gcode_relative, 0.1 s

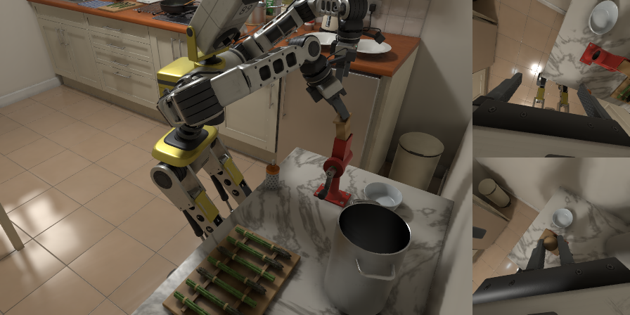R 486 -95 1100, 49 31 -82, 59 -81 5, 24. L 445 106 1104, 0 0 -100, 0 -100 0, 110. Base. Camera 586 -954 1539, -35 73 -58, 91 42 -1

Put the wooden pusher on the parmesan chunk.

T1 G91 G1 X3.9 Y1.8 Z-4.0 A-0.9 B2.5 C0.0 S0.0
